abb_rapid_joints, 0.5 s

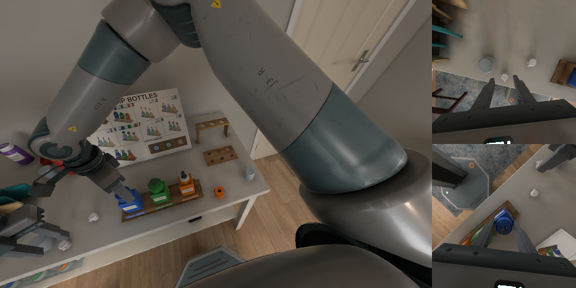R joints 124 -17 -118 99 -57 52 145, 434 197 925, -1 0 -100, 76 65 0, 54. L joints 89 86 -99 139 -99 83 -104, 377 417 859, 0 0 -100, 39 -92 0, 52. Torso joints 658. Base. Camera 152 -22 1384, 64 -22 -74, -32 -95 1
T_ROB_R: MoveAbsJ [123.5,-17.3,-118.4,98.6,-56.9,52.0,145.4], vmax, fine, tool0;
T_ROB_R: g_MoveTo 53.7;
T_ROB_L: MoveAbsJ [88.6,86.0,-98.8,139.2,-98.7,82.7,-103.5], vmax, fine, tool0;
T_ROB_L: g_MoveTo 52.4;
Set_torso [658.1];
Set_base [0.0,0.0,0.0];

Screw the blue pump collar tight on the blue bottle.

T_ROB_R: MoveAbsJ [115.4,-13.8,-111.0,98.6,-67.6,61.8,90.7], vmax, fine, tool0;
Set_base [0.1,0.0,0.0];
